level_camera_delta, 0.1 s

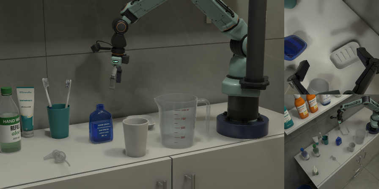R -93 328 1545, -10 99 3, 16 -2 99, 92. Camera 477, 0 23 97, 100 1 0

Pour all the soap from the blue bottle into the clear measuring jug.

R499527470498481517500
